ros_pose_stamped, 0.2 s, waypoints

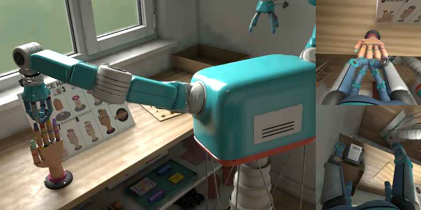R 437 -324 328, 0 0 -100, 0 100 0, 126, tips 0 -73 123, 72 0 123, 0 72 123, -72 0 123. L 134 729 259, -4 5 -100, 93 -37 -5, 0, tips 0 6 121, 6 0 122, 0 -6 122, -8 0 122. Base. Camera -935 692 797, 84 -28 -46, -35 -93 -7
right_pose: {position: {x: 0.4373, y: -0.3243, z: 0.3281}, orientation: {x: 0.000, y: -1.000, z: 0.000, w: 0.001}}
right_gripper: {position: 0.1261}
right_thumb: {thumb_x: 0.0000, thumb_y: -0.0726, thumb_z: 0.1232}
right_index: {index_x: 0.0724, index_y: 0.0000, index_z: 0.1233}
right_middle: {middle_x: 0.0000, middle_y: 0.0724, middle_z: 0.1233}
right_ring: {ring_x: -0.0724, ring_y: 0.0000, ring_z: 0.1233}
left_pose: {position: {x: 0.1339, y: 0.7292, z: 0.2592}, orientation: {x: -0.828, y: -0.560, z: 0.004, w: 0.030}}
left_gripper: {position: 0.0000}
left_thumb: {thumb_x: 0.0000, thumb_y: 0.0064, thumb_z: 0.1212}
left_index: {index_x: 0.0062, index_y: 0.0000, index_z: 0.1217}
left_middle: {middle_x: 0.0000, middle_y: -0.0064, middle_z: 0.1221}
left_ring: {ring_x: -0.0075, ring_y: 0.0000, ring_z: 0.1215}
base: {forward: 0.0000, left: 0.0000, turn_left: 0.000}

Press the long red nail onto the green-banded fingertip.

right_pose: {position: {x: 0.4379, y: -0.3237, z: 0.3278}, orientation: {x: 0.000, y: -1.000, z: 0.000, w: 0.000}}
left_pose: {position: {x: 0.1341, y: 0.7295, z: 0.2572}, orientation: {x: -0.828, y: -0.560, z: 0.005, w: 0.030}}
left_gripper: {position: 0.0102}
left_thumb: {thumb_x: 0.0000, thumb_y: 0.0142, thumb_z: 0.1217}
left_index: {index_x: 0.0141, index_y: 0.0000, index_z: 0.1220}
left_middle: {middle_x: 0.0000, middle_y: -0.0144, middle_z: 0.1224}
left_ring: {ring_x: -0.0149, ring_y: 0.0000, ring_z: 0.1218}
base: {forward: 0.0000, left: 0.0001, turn_left: 0.001}
